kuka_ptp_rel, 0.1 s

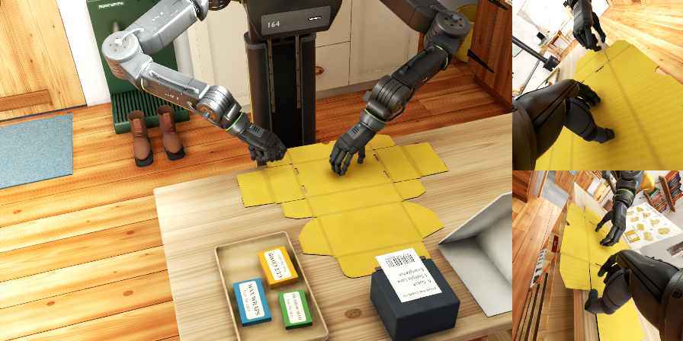R joints 54 62 -75 112 83 -37 -21, 464 -159 19, 7 12 -99, 47 87 14, 15, tips 14 19 91, 15 58 92, 5 37 63, -8 34 56, -18 33 50. L joints 65 32 -80 88 87 -53 -30, 521 26 15, 0 0 -100, -20 98 0, 53, tips 13 -6 105, 18 -72 105, 3 -72 105, -10 -73 102, -23 -74 92. Torso joints 671. Base. Camera 1597 -351 896, -78 11 -62, 19 98 -7

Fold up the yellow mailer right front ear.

R: PTP_REL {A1 -0.09, A2 0.01, A3 -0.03, A4 -0.02, A5 -0.03, A6 0.09, A7 -0.06}
L: GRIP(53.0)
